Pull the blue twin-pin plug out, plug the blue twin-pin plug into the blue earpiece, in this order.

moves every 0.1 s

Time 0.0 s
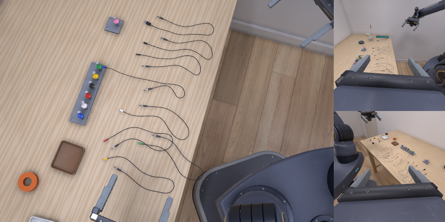C575 R568676346426545451441490580110e654619316 L487673253535526590593503463110e531628169

R501499499 L501499499
L500500501499499500500
L499501504498498500494
R501500500 L498502510496496500500
L496503517494494500487
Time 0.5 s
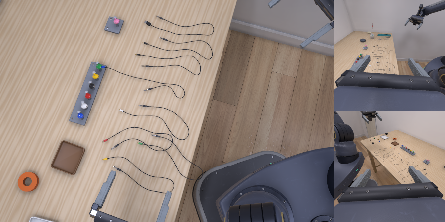C575 R568676346426545451441490580110e654619316 L486674257531530590595501467109e532626171

L493505523492491500500
L492507529490488500488
L491508532489486500500
L491509534489485501492
L491509534490484502500
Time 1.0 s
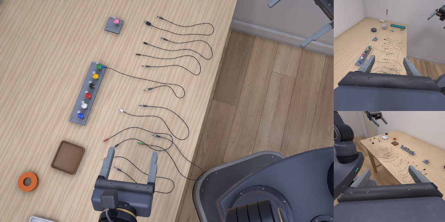C575 R568676346426545451441490580110e654619316 L480679274509547588600498491082e533615183

L491510534491484502492
L491510533492485502500
L491511533492484502493
L492511533493484503500
L493511533494484503492
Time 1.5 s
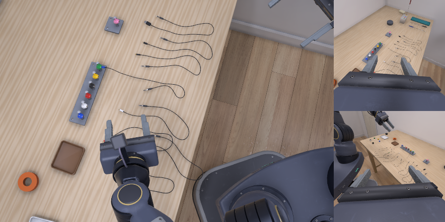C575 R568676346426545451441490580110e654619316 L475685293482560578598502520060e530608196

L493511532495484503500
L492511531496484503492
L494510527497486503500
L496507521499489503500
L497506518500491502500
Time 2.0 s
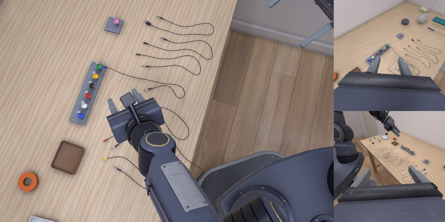C575 R568676346426545451441490580110e654619316 L472691308461563567589509544051e523604214

L497506518499491501493
L496509522499488502500
L495514527499485502492e472507538
L495516530500484502500
L494517528501483502494
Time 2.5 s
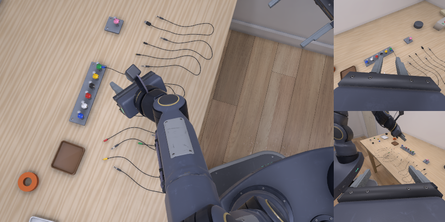C575 R568676346426545451441490580110e654619316 L469699322444563554575512565030e511606232

L496517529502484502500
L496519527502484502500
L495521524503484502500
L495523523504483501500
L495523519505484500500
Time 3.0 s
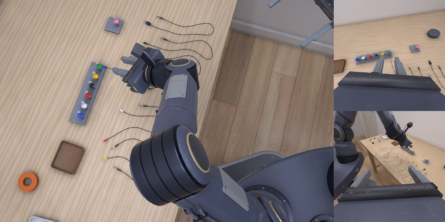C575 R568676346426545451441490580110e654619316 L466711336428559536551509586030e500618259

L495523514505486500500
L494522509504488500500
L494520504504489499500
L495516500504491499500
L496512498503493499500
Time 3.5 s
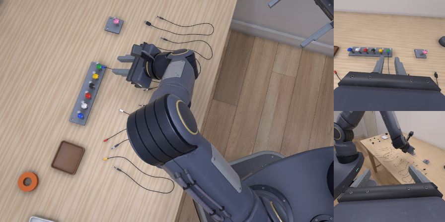C575 R568676346426545451441490580110e654619316 L463722340422558525532502595030e498628274

L497508497502496500500
L499505497501498500500
L500502498
hold
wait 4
L501498498
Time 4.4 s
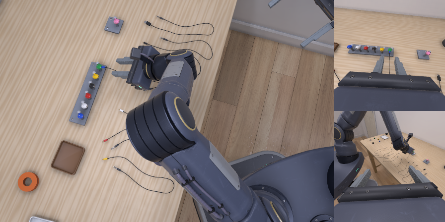C575 R568676346426545451441490580110e654619316 L462724339422558523529500596030e497630275

hold
hold
hold
L494504502500500500486
L488508504
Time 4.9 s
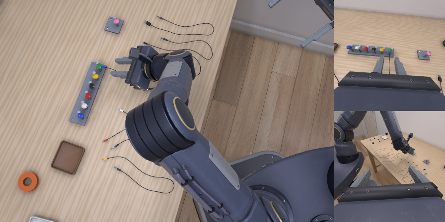C575 R568676346426545451441490580110e654619316 L460725339422558523529501596030e497631276

L484512505
L482513505
L484511504
L487508503
L491506502
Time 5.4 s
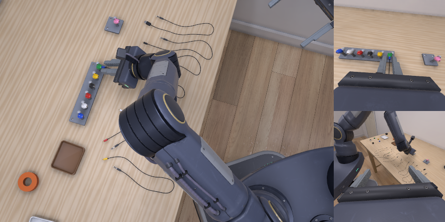C575 R568676346426545451441490580110e654619316 L452731342422558523529501596016e493637278

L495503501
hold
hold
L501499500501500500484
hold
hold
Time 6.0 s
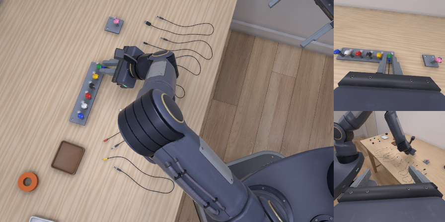C575 R568676346426545451441490580110e654619316 L451732343422558524529500596016e493638279

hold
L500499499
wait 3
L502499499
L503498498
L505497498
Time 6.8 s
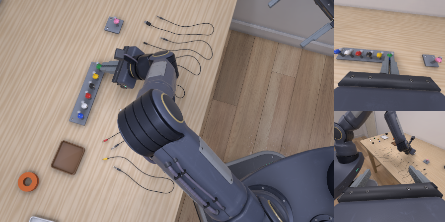C575 R568676346426545451441490580110e654619316 L451732342422558524529500596004e493638278

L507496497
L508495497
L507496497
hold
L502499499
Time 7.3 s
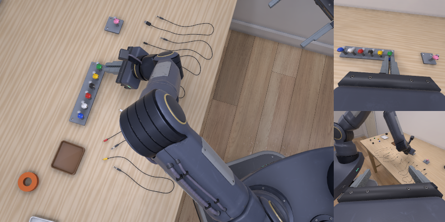C575 R568676346426545451441490580110e654619316 L454731342422558524529500596004e494636278

hold
hold
L499495492
L496491483
L493490470
L491491460
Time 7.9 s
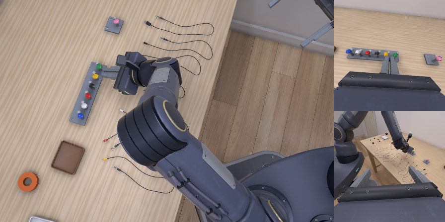C575 R568676346426545451441490580110e654619316 L452728334422558524529500596004e493632272

L490494455
L490498454
L490502455
L490505459
L489507466
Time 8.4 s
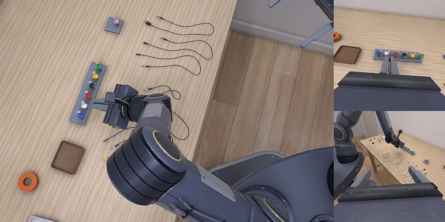C575 R568676346426545451441490580110e654619316 L447728310422558524529500596004e491625258

L489507475
L491505485
L493503494
L495503499
L496502500
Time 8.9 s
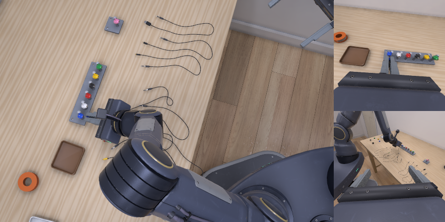C575 R568676346426545451441490580110e654619316 L442731304422558524529500596004e488626256

hold
hold
hold
L499500500
L498500500
L498500500
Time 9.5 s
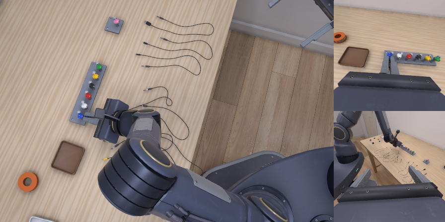C575 R568676346426545451441490580110e654619316 L441731304422558523529500596004e488627256

L498500500
L498501500
L497501500
hold
hold
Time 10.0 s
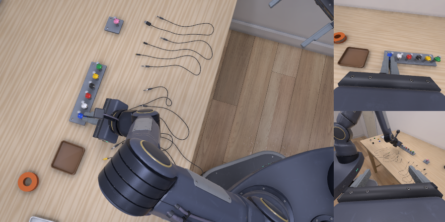C575 R569676346426545451441490580110e654619316 L440731304422558524529500596004e488627256

L500501500
L502500499
hold
L502499499
L501499499
L500499500
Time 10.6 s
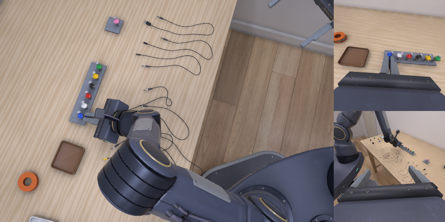C575 R568676346426545451441490580110e654619316 L441732304422558524529500596004e488627256

L499500500
L498500500
L498500500
L497501500
hold
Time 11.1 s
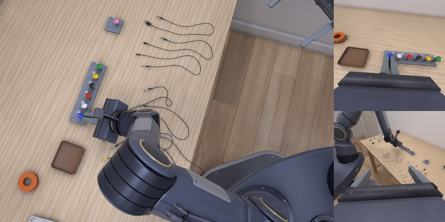C575 R569676346426545451441490580110e654619316 L440732304422558524529500596004e488627256

hold
hold
L497501501
L496501501
L495502501
L495502501
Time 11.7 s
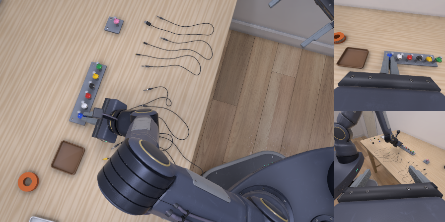C575 R569676346426545451441490580110e654619316 L439732304422558523529500596004e487628256

hold
L496501501500500500500
L498500500
L500500500
L501499500
L501499499
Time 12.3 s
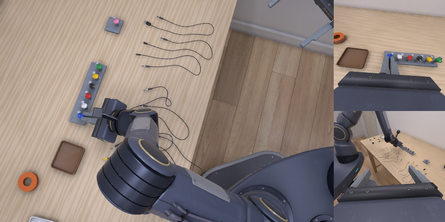C575 R568676346426545451441490580110e654619316 L439732304422558523529500596004e487628256

hold
hold
L500499500
L499500500500500500514
hold
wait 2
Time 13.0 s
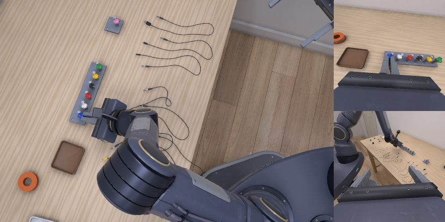C575 R568676346426545451441490580110e654619316 L439732304422558523529500596011e487628256

hold
hold
L502498499500500500513
L504495498
L508490497500500500537
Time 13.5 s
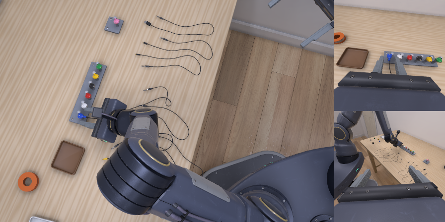C575 R568676346426545451441490580110e654619316 L440732304422558523529500596031e488627256

L515481495
L522472493500500500540
L526464492500500500540
L526462492500500500536
L521470493
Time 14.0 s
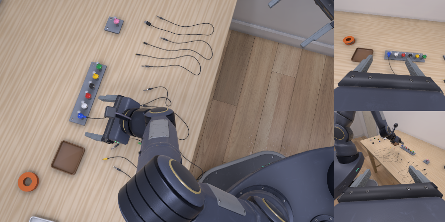C575 R568676346426545451441490580110e654619316 L451716301422558523529500596102e499615246

L514480495
L506490498
L502496499
hold
hold
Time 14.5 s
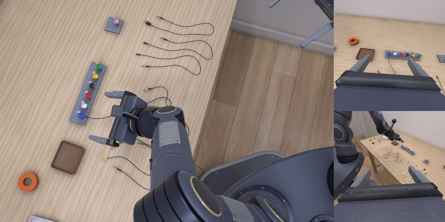C575 R568676346426545451441490580110e654619316 L455711300422558523529500596110e503611242

hold
hold
hold
hold
hold
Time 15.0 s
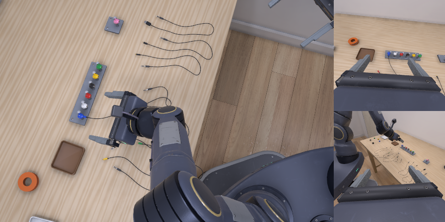C575 R568676346426545451441490580110e654619316 L455711300422558523529500596110e503611242

hold
hold
hold
hold
hold
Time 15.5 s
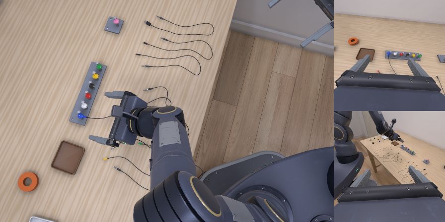C575 R568676346426545451441490580110e654619316 L455711300422558523529500596110e503611242

done
